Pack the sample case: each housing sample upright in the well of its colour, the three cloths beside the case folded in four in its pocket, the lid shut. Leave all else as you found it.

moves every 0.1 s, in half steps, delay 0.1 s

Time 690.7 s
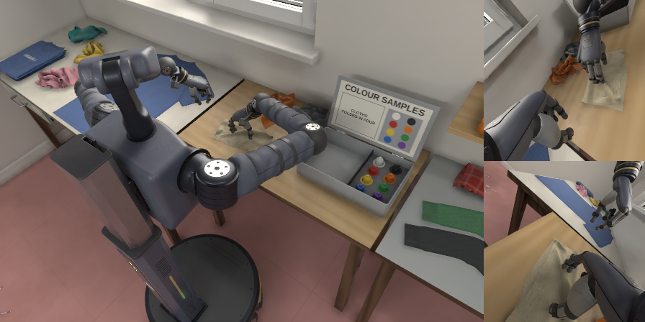C548 R478746505499600501420499560070t515504624i524589625m507589625r490540566l479539559e537682425 L439725538502600500402502480009t515470624i515436625m506456574r490460566l479461559e337679514

hold
hold
Rt500502500
Rt500507500i500498500m500497500r500500499
Rt500513500i500495500m500494500r500500497l500500497
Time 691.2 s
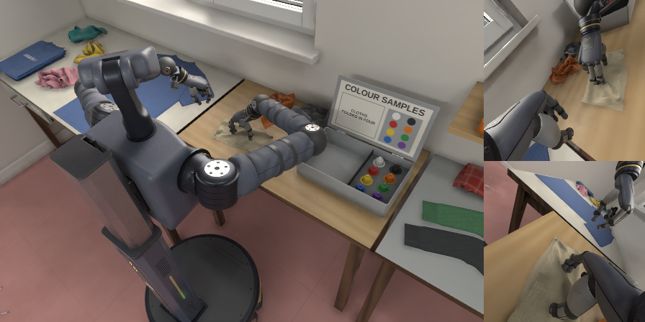C548 R478747505499600501420499560069t515505624i524589625m507589625r490540566l479539559e536682425 L439725538502600500402502480009t515470624i515436625m506456574r490460566l479461559e337679514

Rt500515500i500493500m500492499
Ri500493500r500500497l501500497
Rt500506500i500495500m500495500r500500497l501501498
Rt500502500i500496500l501500498
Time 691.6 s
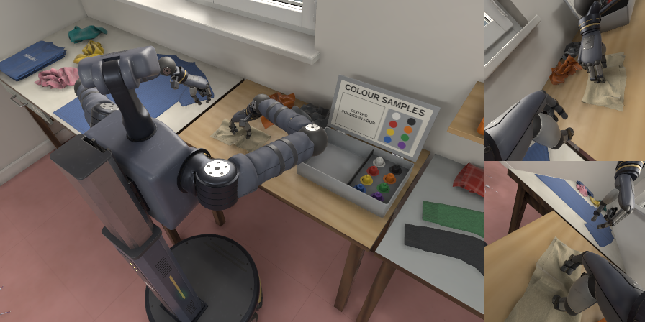C548 R478746505499600501420499560048t515519624i524582625m506581624r490540563l479539556e536682425 L439725538502600500402502480009t515470624i515436625m506456574r490460566l479461559e337679515

Rt500498500i500499500m500499501r500500499l500500499
Rt500494500i500502500m500503500r500500502l500500502
Rt500491500i500504500m500505500l500499504
Rt500491500r500500502
Rt500493500r500500502l500500502
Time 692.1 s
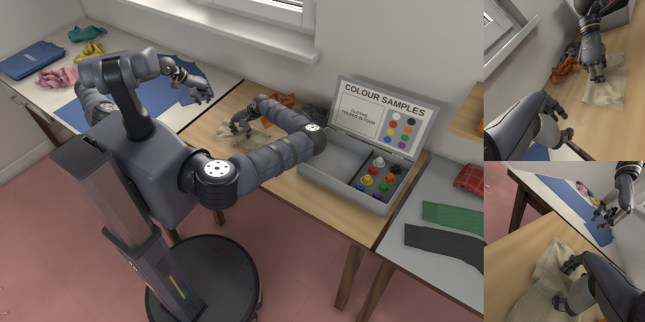C548 R478746505499600501420499560052t515515624i524582626m507582625r490540563l479539557e536682425 L439725538502600500402502480009t515470624i515436625m506456574r490460566l479461559e337679514

Rt500495500r500500502l500500501
Rt500496500
Rt500501500
Rt500509500i500497500m500497500r500501500
Rt501517499i500493500m500493500r500501498l501501498
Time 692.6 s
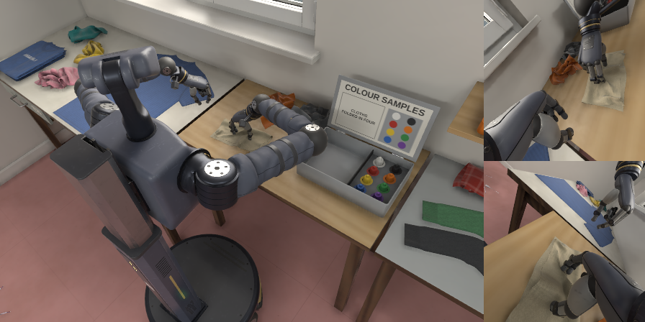C548 R478747505499600501420499560061t515508624i524583626m506584625r490540565l478539559e536682425 L439725538502600500402502480009t515470624i515436625m506456574r490460566l479461559e337679514

Rt501524497i499489499m500490498r500500497
Ri499490499m500490498r500500497l501501497
Rt500509498i500493499m500493499r500500497
Rt500501500l500500498
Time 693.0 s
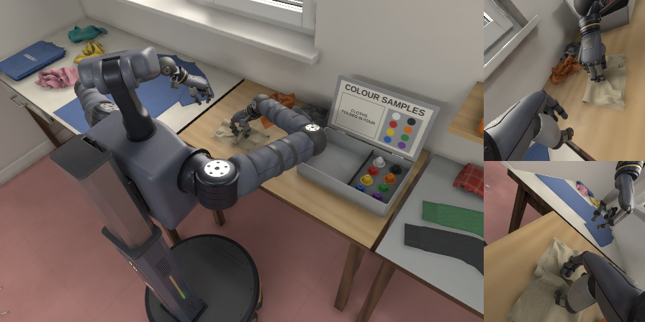C548 R478747505499600501420499560029t516530622i523573625m506574624r490540563l479540557e536682425 L439725538502600500402502480009t515470624i515436625m506456574r490460566l479461559e337679515

Rt499495501i501500500m500500501r500500499l501500500
Rt499489502i500505500m500505501r500500502l500500502
Rt499485502i500508501m500507501r500499503l500500502
Rm500506501r500500502
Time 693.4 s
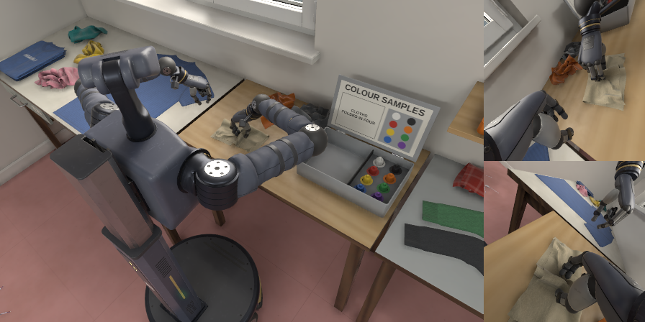C548 R478747505499600501420499560030t515527623i524572625m506572624r490540562l479540556e536682425 L439725538502600500402502480009t515470624i515436625m506456574r490460566l479461559e337679514

Rt500492501r500500502l500500502
Rt500495500r500500502
Rt500497500m500501500
Rt500499500i500499500m500499500l500499501
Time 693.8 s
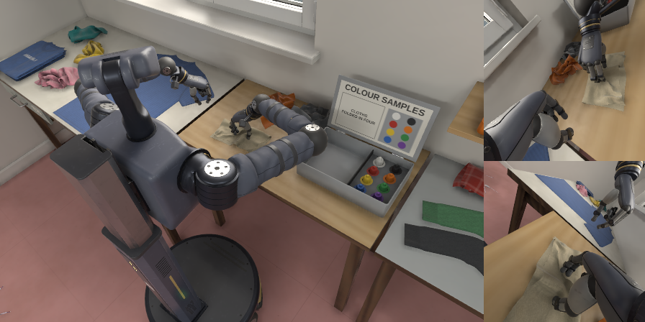C548 R478746505499600501420499560048t515515624i523578625m507578625r490540565l479540559e536682425 L439725538502600500402502480009t515470624i515436625m506456574r490460566l479461559e337679514

Rt500501500
Rt501508500i500497500m500497500r500501500l500499500
Rt501513499i500495499m500495499r500500498l501500497
Rt501519497i499492499m500492498r500500497
Rt501519496i499490499m499491498
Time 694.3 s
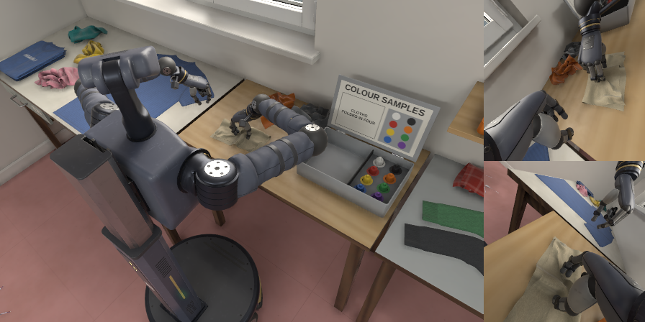C548 R478746505499600501420499560037t516523624i523574625m506574625r490540564l479539558e536682425 L439725538502600500402502480009t515470624i515436625m506456574r490460566l479461559e337679515

Rt500510498r500500497l501500497
Rt500502500i500496500m500496500r500500497
Rt500497502m500499501l500500498
Rt499494502i501501500m500501501r499500500l500500501
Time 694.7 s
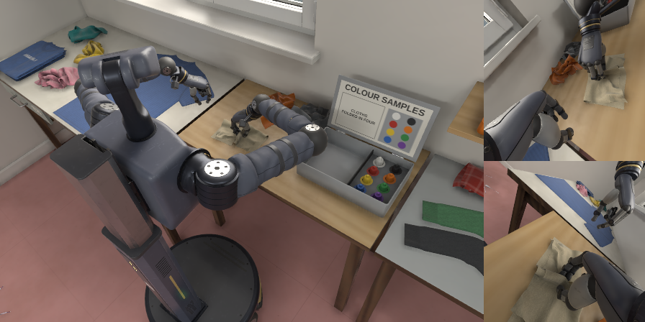C548 R478747505499600501420499560016t516536621i523566624m506567623r491540561l480539555e536682425 L439725538502600500402502480009t515470624i515436625m506456574r490460566l479461559e337679515

Rt499491502i501504500m500504501r500500502l500500503
Rt499489502i501505501m500505502r499501505
Rr500501504l500500502
Rt500494501m500502501r500501503l500500502
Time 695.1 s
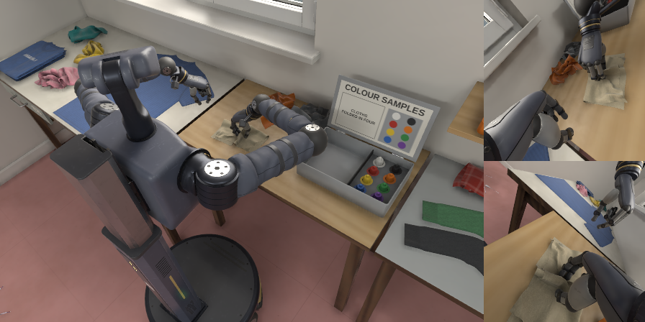C548 R478747505499600501420499560027t515527624i524569625m506570625r490540563l479539557e536682425 L439725538502600500402502480009t515470624i515436625m506456574r490460566l479461559e337679514

Rt500496500i500501500r500500502l500500502
Rt500497500
Rt500499500i500499500m500499500
Rt500501500
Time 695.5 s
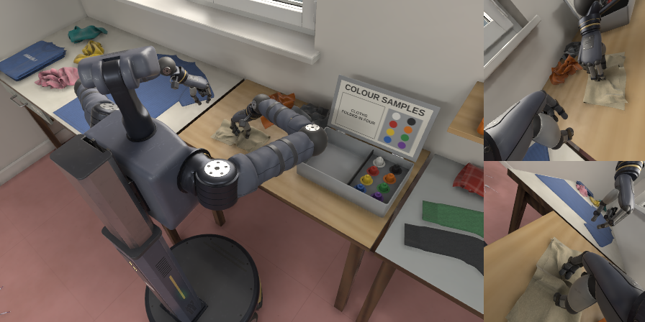C548 R478746505499600501420499560035t515522624i524571625m506571626r490540566l479539559e536682425 L439725538502600500402502480009t515470624i515436625m506456574r490460566l479461559e337679514

Rt501507499i500497500m500497499r500500499l500500499
Rt501512498i499495499m500495498r500500497l500500497
Rt501516496i499493498m500493497l501500497
Rt501517495i499491498m500491497r500500497
Rt501515495i499492498m500492498r500500497l501501498
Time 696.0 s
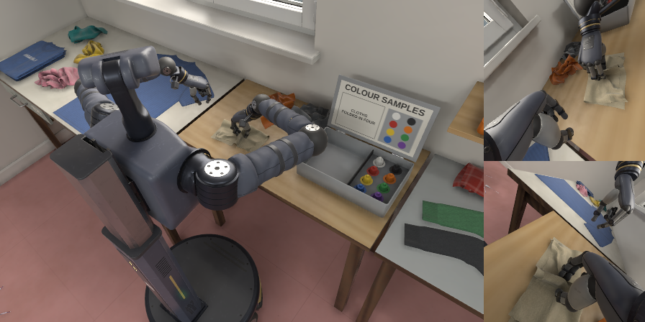C548 R478747505499600501420499560019t516532623i523566624m506566624r490540564l479539557e536682425 L439725538502600500402502480009t515470624i515436625m506456574r490460566l479461559e337679514

Rt501510497i500494499m500494499l501501498
Rt501508498i500494499m500495499r500500497l500500498
Rt501510496i499492498m500493498r500500497l500500498
Rt501512496i499491498m500492498l500500498
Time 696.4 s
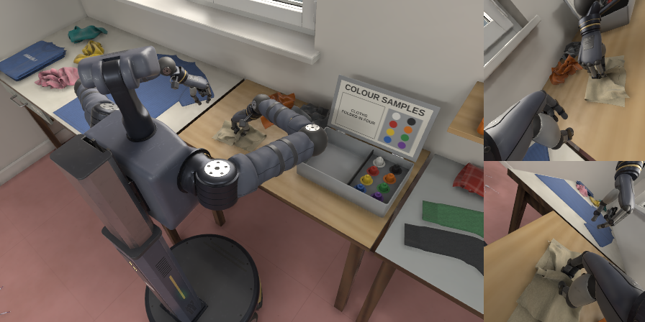C548 R478747505499600501420499560000t516544619i523560623m506559622r490540561l479540555e536682425 L439725538502600500402502480009t515470624i515436625m506456574r490460566l479461559e337679515

Rt501513495i499490497m500492498r500501497l500501498
Rt501514494m499491497l500501498
Rt501515493i498489496m499490496
Rt501516493i498488496r500501499l500501499
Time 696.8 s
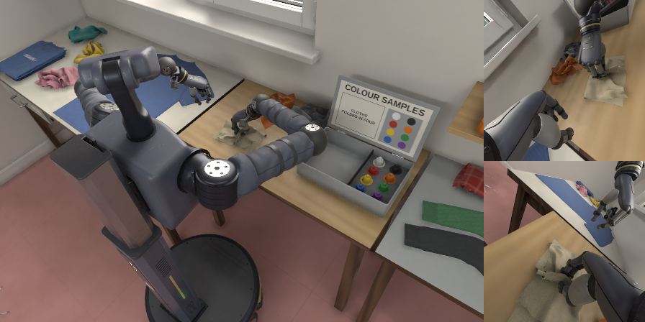C548 R478746505499600501420499560000t517544620i523559624m506557623r490541557l479541552e536682425 L439725538502600500402502480009t515470624i515436625m506456574r490460566l479461559e337679514

hold
Rr499501499
Rt502517493i498488496m499490496r499501499
R500498500
R500494500i498487495m500489495r500501499
R500486500t502518492i498486495
R500478500
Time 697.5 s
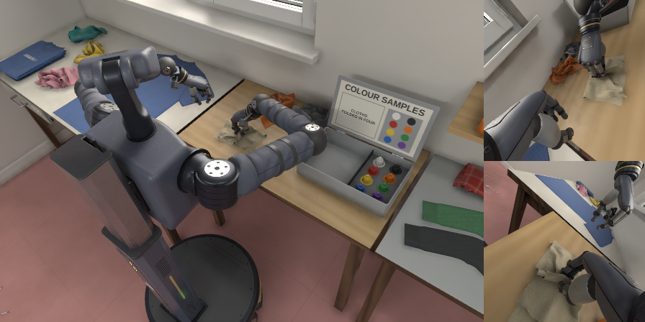C548 R478746505499600501420499560000t516544621i523559625m505556624r490542556l478542551e537682425 L439725538502600500402502480009t515470624i515436625m506456574r490460566l479461559e337679514

R500472500m499489495
R499470499t501519491m498488494
R499470499i498486494e503476503
R500468500
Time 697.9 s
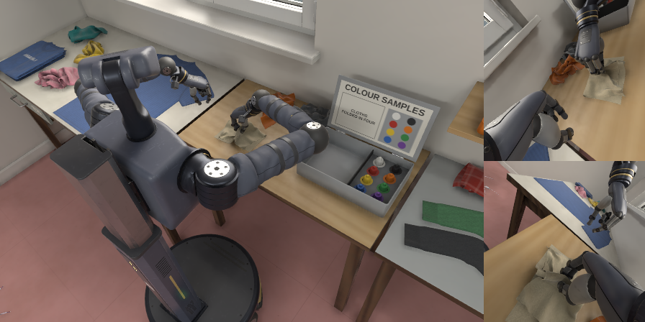C548 R478741505499600501420499560000t517544622i523559625m507556624r490543556l478542551e537679425 L439725538502600500402502480009t515470624i515436625m506456574r490460566l479461559e337679515

R500468500500502500500
R500468500
R500468500499502499500i497487495
R500470500499502499500
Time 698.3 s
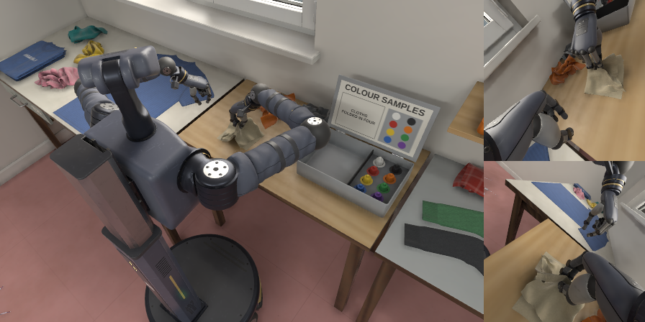C548 R478733505499600501420499560000t516544621i524557625m505555624r490543556l478542551e538674425 L439725538502600500402502480009t515470624i515436625m506456574r490460566l479461559e337679514

R500468500499502499500
R500468500
R500468500500502500500
R501470499500504500500
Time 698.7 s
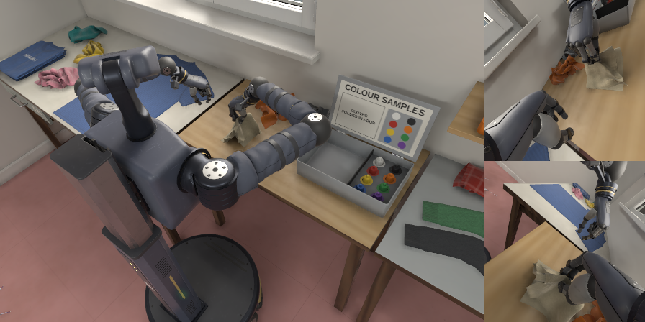C548 R478727505500600500421500561000t516544622i524557625m505555624r490543556l478542551e538671425 L439725538502600500402502480009t515470624i515436625m506456574r490460566l479461559e337679514

R504472499
R506470497
R507470496500502500500e504478496
R508470494
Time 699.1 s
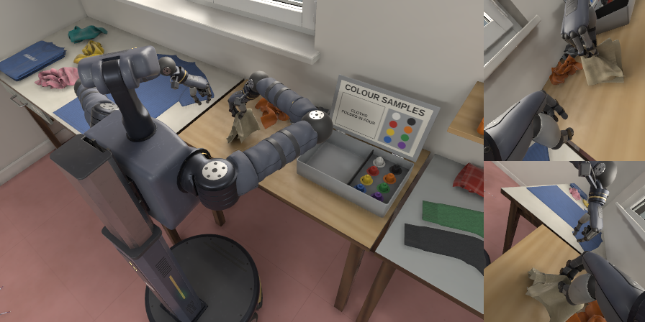C548 R479721505500600500422500563000t516544622i524557625m505555624r490543556l478542551e539668424 L439725538502600500402502480009t515470624i515436625m506456574r490460566l479461559e337679514

R510472493500502500500
R513472493
R513474493500502500500
R511478494
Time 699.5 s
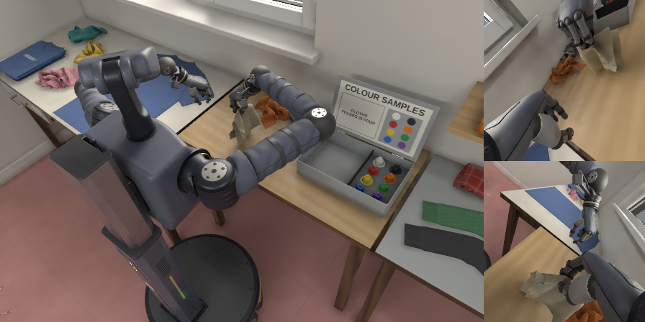C548 R481715504500600500423500564000t516544622i524557625m505555624r490543556l478542551e541664422 L439725538502600500402502480009t515470624i515436625m506456574r490460566l479461559e337679515

R507484496499502501500
R504490496
hold
hold
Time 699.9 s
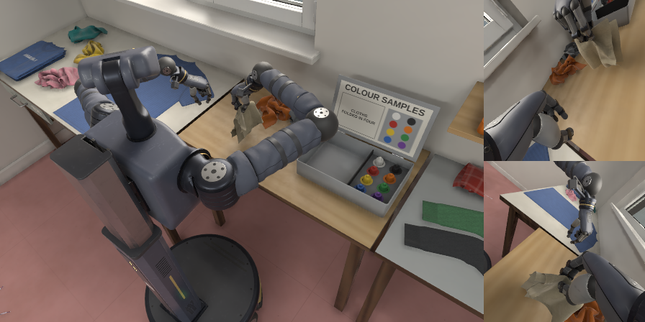C548 R482711503500600500424500565000t516544622i524557625m505555624r490543556l478542551e541663420 L439725538502600500402502480009t515470624i515436625m506456574r490460566l479461559e337679515

hold
hold
hold
hold
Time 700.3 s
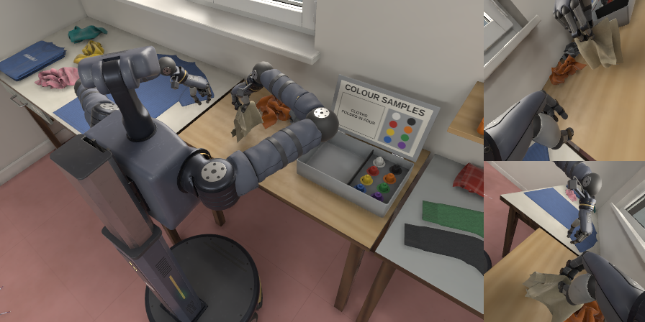C548 R482711503500600500424500565000t516544622i524557625m505555624r490543556l478542551e542663420 L439725538502600500402502480009t515470624i515436625m506456574r490460566l479461559e337679514

hold
hold
hold
hold
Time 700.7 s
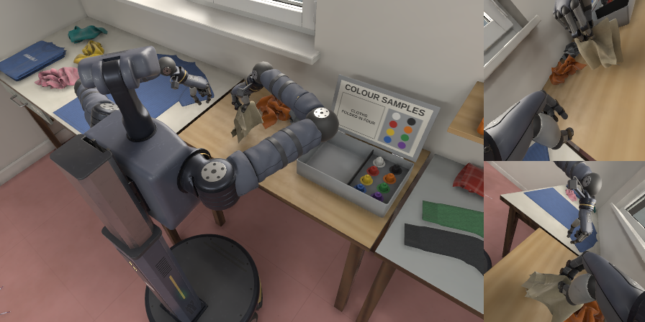C548 R482711503500600499424500565000t516544622i524557625m505555624r490543556l478542551e542663420 L439725538502600500402502480009t515470624i515436625m506456574r490460566l479461559e337679514

hold
hold
hold
hold
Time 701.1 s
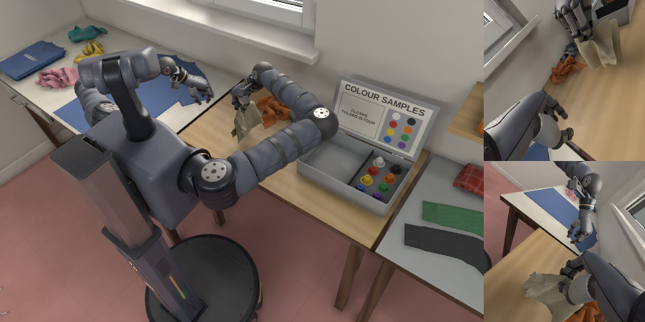C548 R482711503500600499424500565000t516544622i524557625m505555624r490543556l478542551e542663420 L439725538502600500402502480009t515470624i515436625m506456574r490460566l479461559e337679514

hold
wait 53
R504500499
R508500497
R515500493
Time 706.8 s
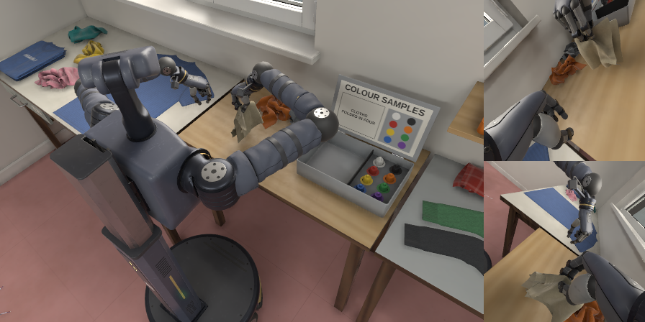C548 R483711502500600500424500565000t516544622i524557625m505555624r490543556l478542551e542663420 L439725538502600500402502480009t515470624i515436625m506456574r490460566l479461559e337679515

R521502487
R527502484
R531504483e513496476
R531504483e513498476
